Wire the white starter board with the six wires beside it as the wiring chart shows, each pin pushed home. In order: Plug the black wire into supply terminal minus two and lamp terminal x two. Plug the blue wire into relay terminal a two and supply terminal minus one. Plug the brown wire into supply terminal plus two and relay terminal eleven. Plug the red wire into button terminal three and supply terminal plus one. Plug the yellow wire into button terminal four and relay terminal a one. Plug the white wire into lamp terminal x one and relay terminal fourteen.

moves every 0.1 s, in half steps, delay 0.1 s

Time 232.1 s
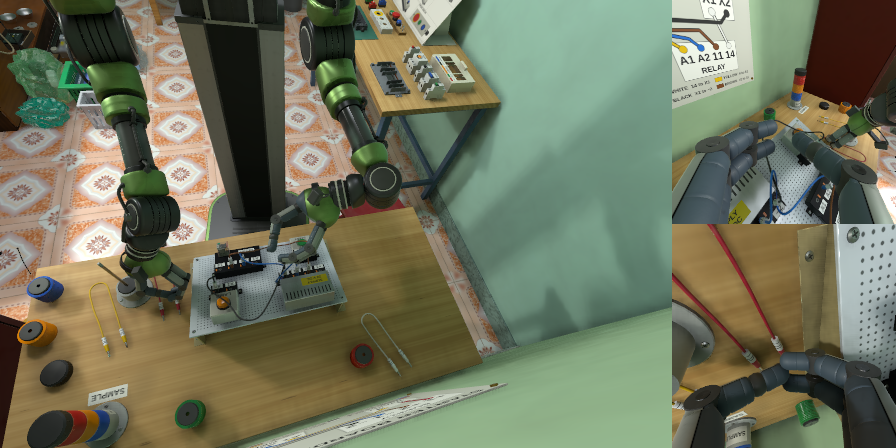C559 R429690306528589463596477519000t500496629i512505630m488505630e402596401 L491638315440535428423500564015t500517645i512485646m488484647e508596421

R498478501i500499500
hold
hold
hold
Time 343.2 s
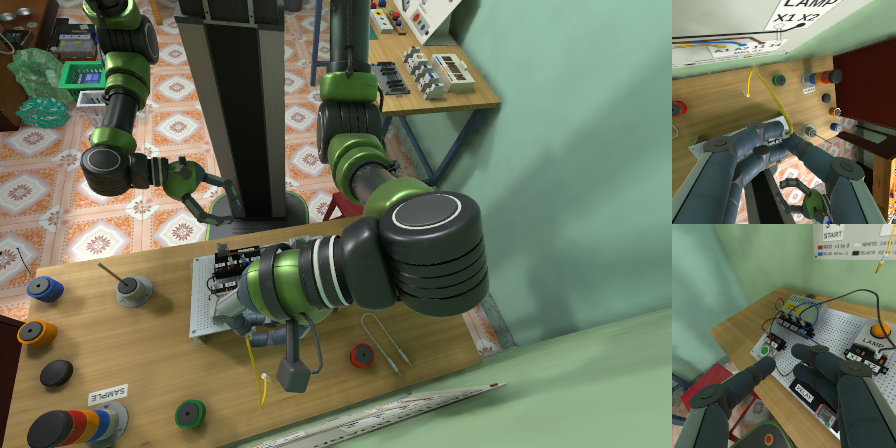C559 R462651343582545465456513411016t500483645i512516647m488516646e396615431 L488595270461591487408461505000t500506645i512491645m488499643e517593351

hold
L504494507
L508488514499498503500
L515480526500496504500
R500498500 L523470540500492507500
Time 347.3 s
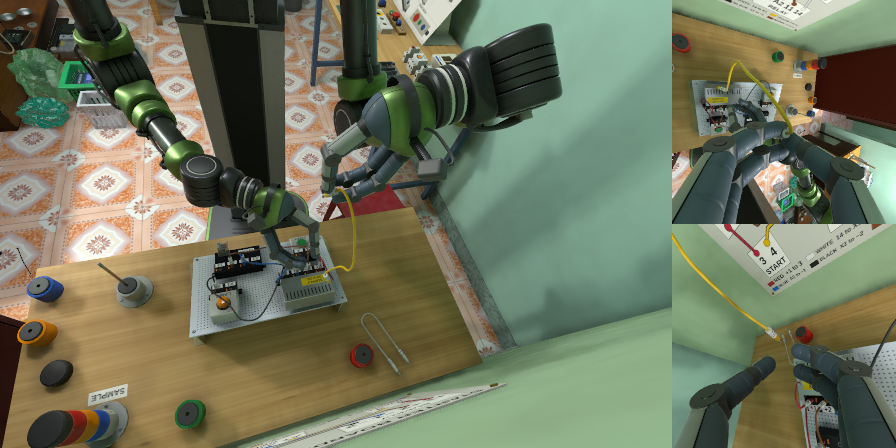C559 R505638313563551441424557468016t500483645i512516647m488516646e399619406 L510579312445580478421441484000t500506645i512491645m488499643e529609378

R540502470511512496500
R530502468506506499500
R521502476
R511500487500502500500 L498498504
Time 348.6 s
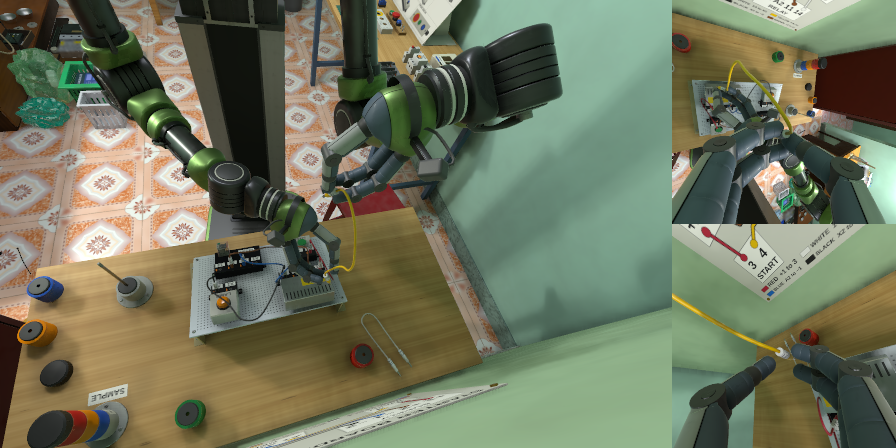C559 R513639306559554440424562481016t500483645i512516647m488516646e406618399 L510579312445580478421441484000t500506645i512491645m488499643e529609378

R501500497500504496500
hold
R500500500499502498500
R498498501
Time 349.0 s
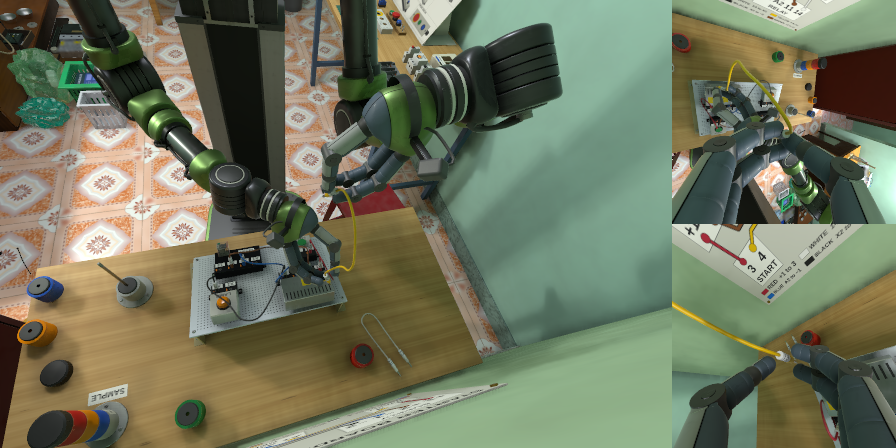C559 R514639306559552438425564483016t500483645i512516647m488516646e407618398 L510579312445580478421441484000t500506645i512491645m488499643e529609378

hold
Rt500503500i500495499m500497500
Rt500504500i500494499m500496500
hold
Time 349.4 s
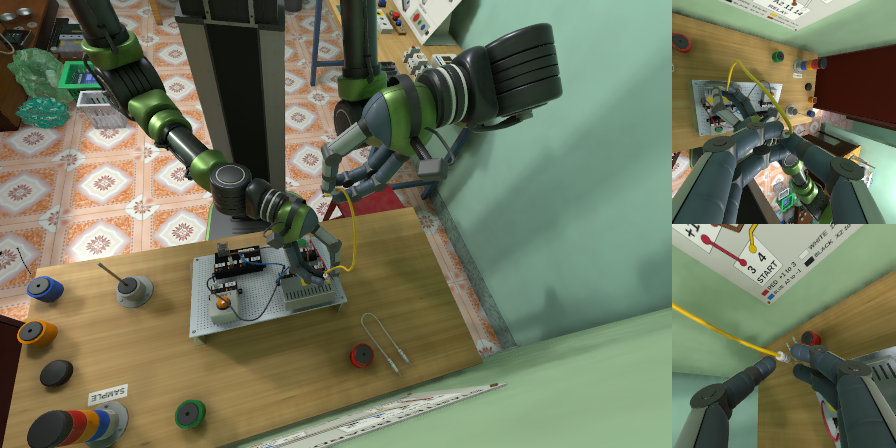C559 R514639306559552438425564483014t500484645i512514647m488515646e407618398 L510579312445580478421441484000t500506645i512491645m488499643e529609378

Rt500504500i500495500m500496500
Rt500504500i500496500m500496500
Rt500504500i500496500m500496500
Rt500499500i500498500m500496500
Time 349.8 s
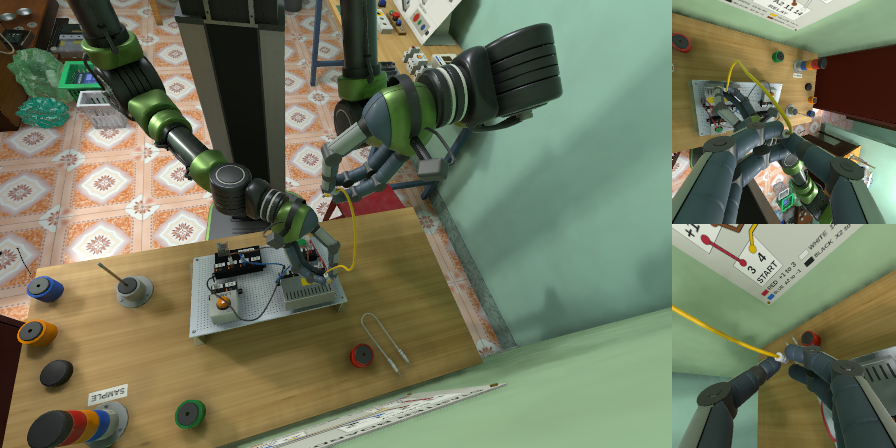C559 R514639305559552438425564483005t500488645i512509647m488511646e407618398 L510579312445580478421441484000t500506645i512491645m488499643e529609378

Ri500500499m500496500
Rm500496500
Rt500503499i500497499m500499499
Rt500511496i500492497m500494497
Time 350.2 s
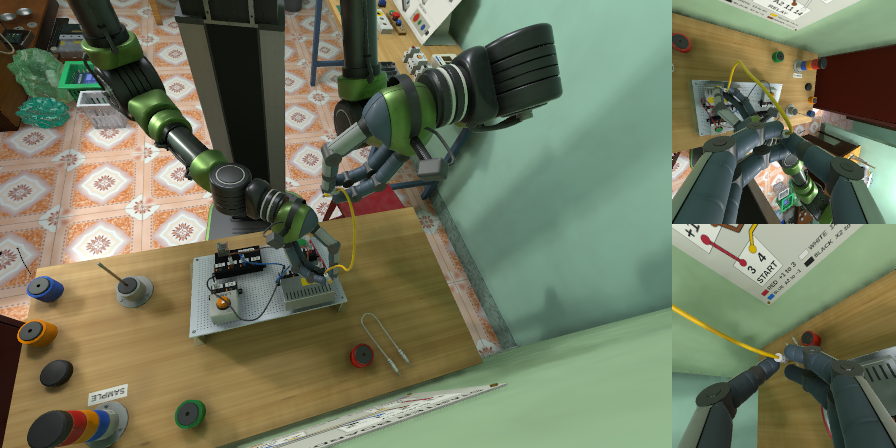C559 R514639305559552438425564483004t500487645i512509646m488506646e407618398 L510579312445580478421441484000t500506645i512491645m488499643e529609378

Rt500517493i500486495m500490495
Rt500517491i500485493m500489494
Rt500514493i500483493m500492496
Ri500482492m500493497
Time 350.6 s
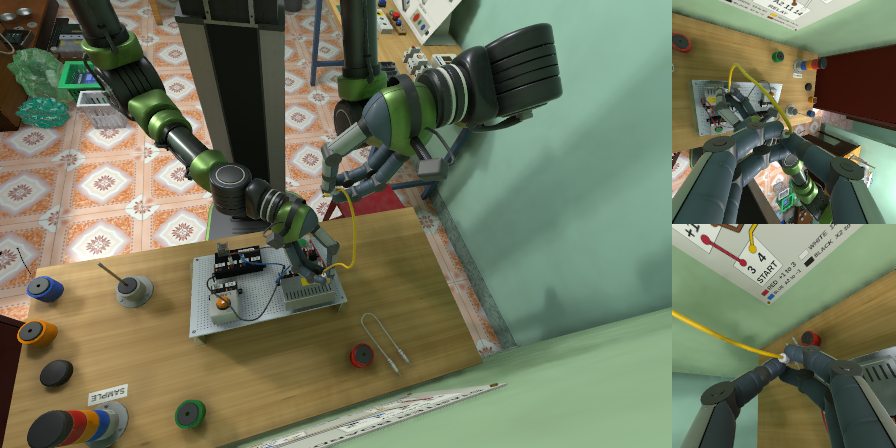C559 R514639305559552438425564483000t500494643i512509647m488501643e407618398 L510579312445580478421441484000t500506645i512491645m488499643e529609378

Rt500511495i500486494m500495498
Rt500505498i500490496m500499500
Rt500503499i500492497m500501501
hold
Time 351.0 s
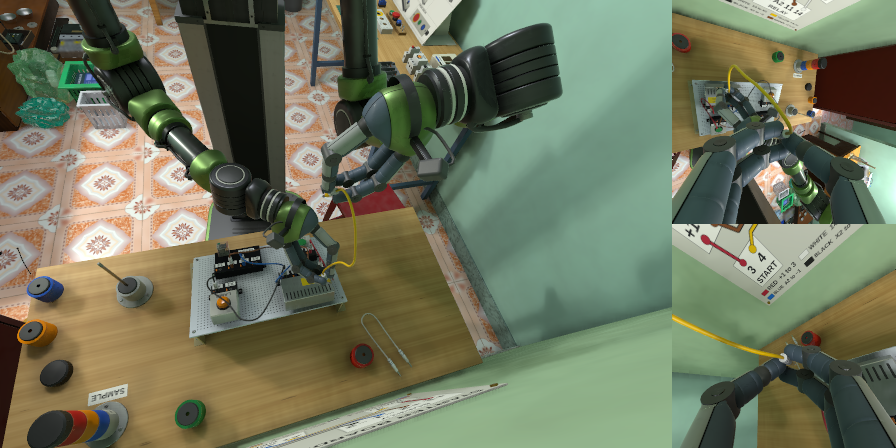C559 R514639305559552438425564483000t500493643i512509647m488501644e407618398 L510579312445580478421441484000t500506645i512491645m488499643e529609378

Rt500503499i500493497m500502500
Rt500498500i500498498m500506501
Rt500492502i500505499m500512502
Rt500491502i500507500m500513503
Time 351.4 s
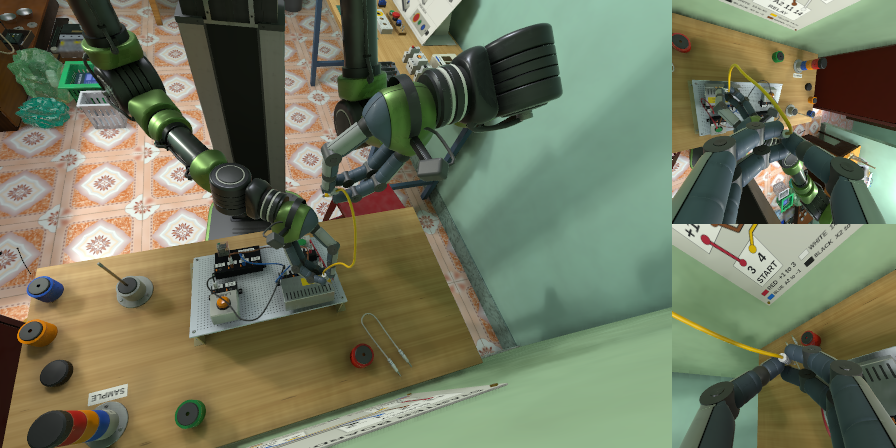C559 R514639305559552438425564483000t500491644i512509647m488504644e407618398 L510579312445580478421441484000t500506645i512491645m488499643e529609378

Rt500492502i500507500m500511502
Rt500496501m500505501
Ri500502500
hold
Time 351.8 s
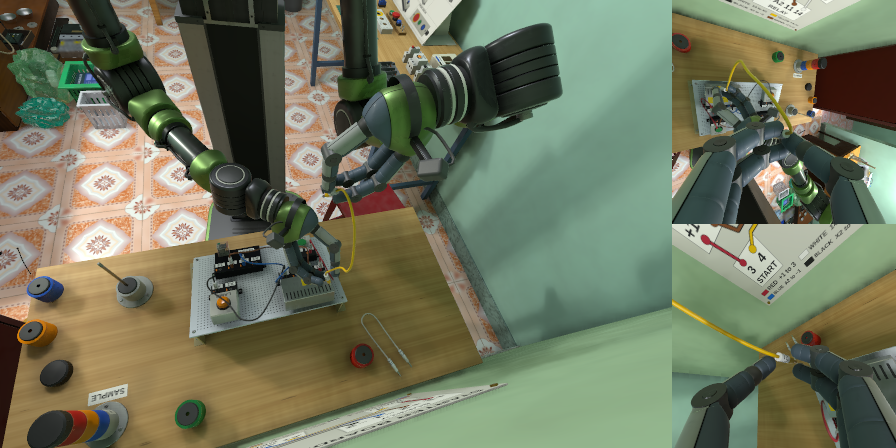C559 R514639305559552438425564483016t500483646i512516647m488516647e407618398 L510579312445580478421441484000t500506645i512491645m488499643e529609378

hold
hold
hold
hold
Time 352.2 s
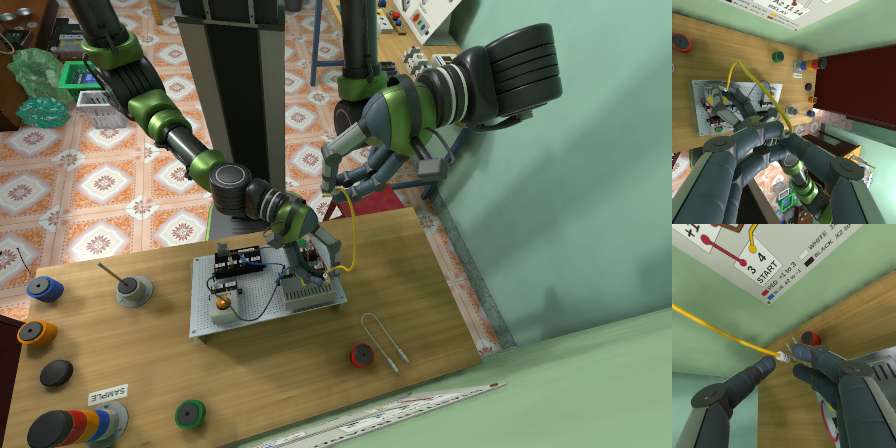C559 R514639305559552438425564483016t500483646i512516647m488516647e407618398 L510579312445580478421441484000t500506645i512491645m488499643e529609378

hold
R498498504
hold
R496498505499500498500
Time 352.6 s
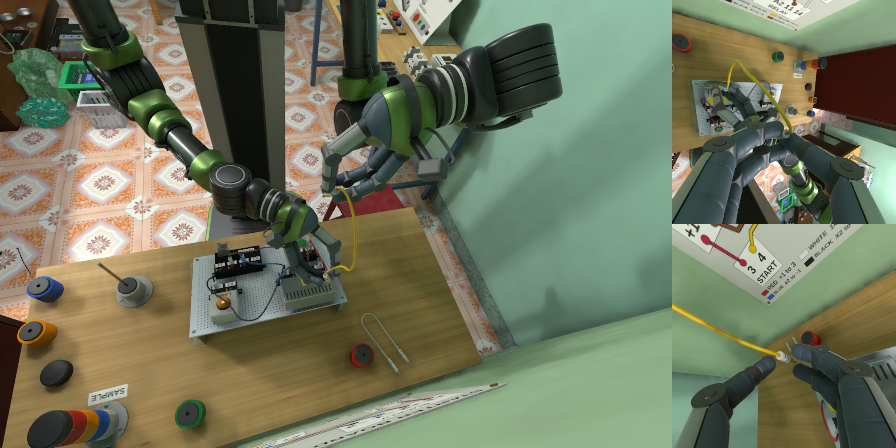C559 R514639306559552438425564483016t500483646i512516647m488516647e407618398 L510579312445580478421441484000t500506645i512491645m488499643e529609378

hold
Rt500506500i500495500m500495500
hold
Rt500506500i500495500m500494500
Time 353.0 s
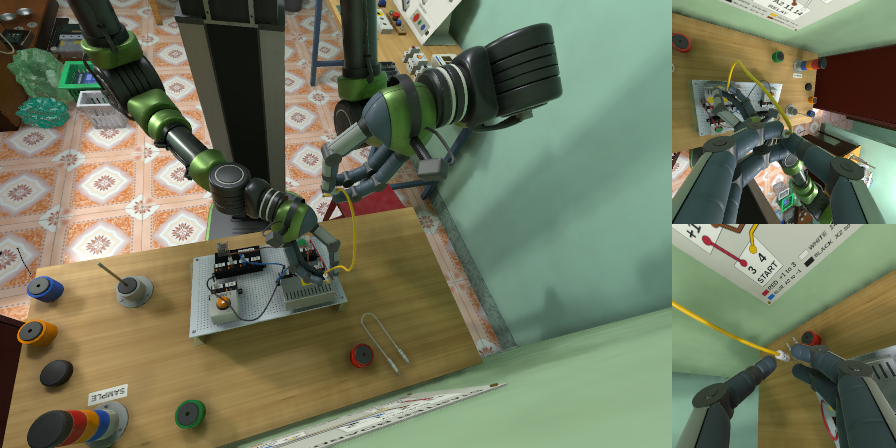C559 R514639306559552438425564483012t500485646i512515647m488514647e406618399 L510579312445580478421441484000t500506645i512491645m488499643e529609378

Rt500506500i500495500m500494500
Rt500506500i500495500m500494500
Rt500506500i500495500m500494500
Rt500504497i500496498m500497498
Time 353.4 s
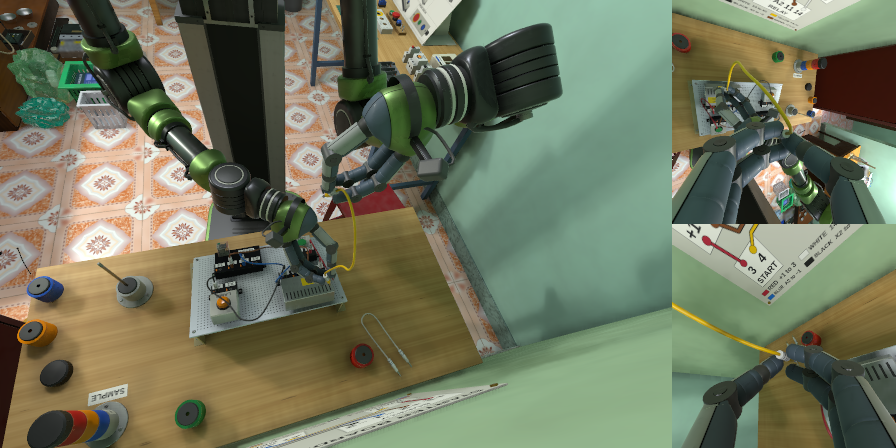C559 R514639306559552438425564483001t500491646i512511647m488507647e406618399 L510579312445580478421441484000t500506645i512491645m488499643e529609378

Rt500510494i500490495m500493496
Rt500516490i500484492m500490494
Rt500516491i500484492m500490495
Ri500483492
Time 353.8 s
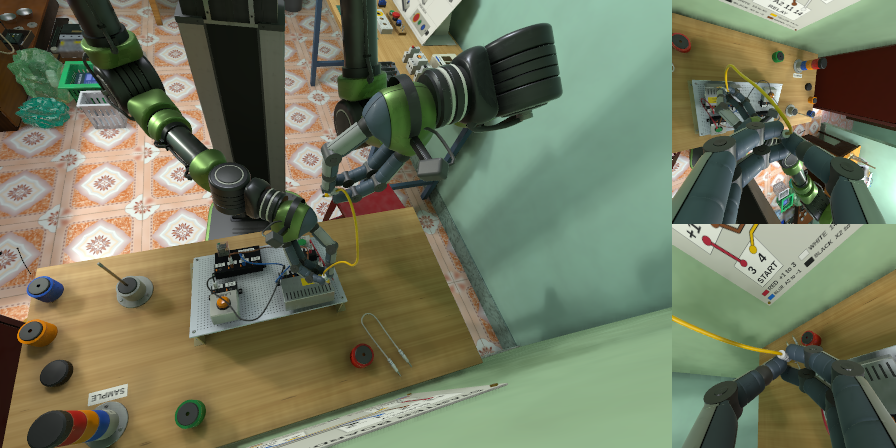C559 R514639306559552438425564483000t500495644i512511647m488502644e406618399 L510579312445580478421441484000t500506645i512491645m488499643e529609378

Rt500513494
Ri500482491
hold
hold
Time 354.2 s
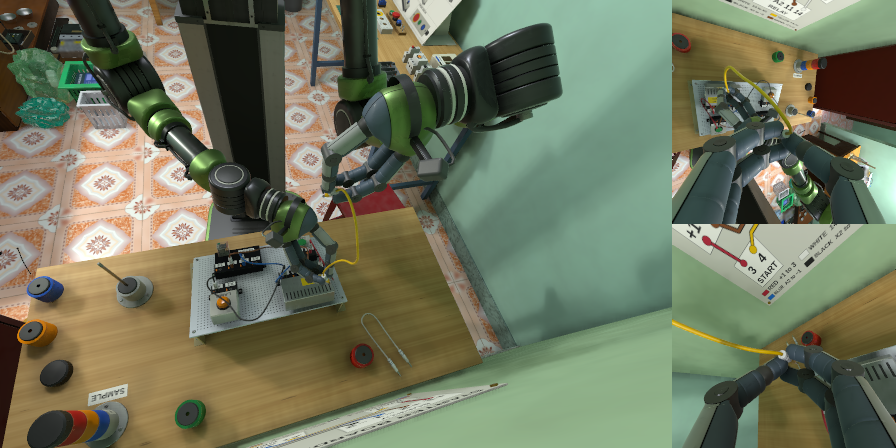C559 R514639306559552438425564483000t500495643i512511647m488502644e406618399 L510579312445580478421441484000t500506645i512491645m488499643e529609378

R498500504 L492504493498496504500
R497500506498498501500 L488514484492492507500
R496502509497498502500 L480532470486486513500
R494504513497498502500 L480548461481480518500
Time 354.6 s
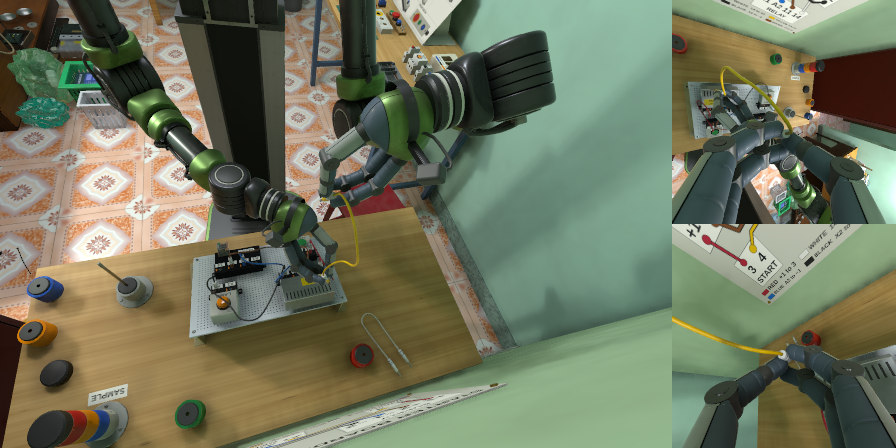C559 R513639306559551438425564482000t500495643i512511647m488502644e406618399 L509580310444579475423439483000t500506645i512491645m488499643e528610379

R491506517496496505500 L485566462475476524500
R492506521496496505500 L496580473471476526500
R489508525494494506500 L509586488469474530500
R489510529492494507500 L518588499469474530500
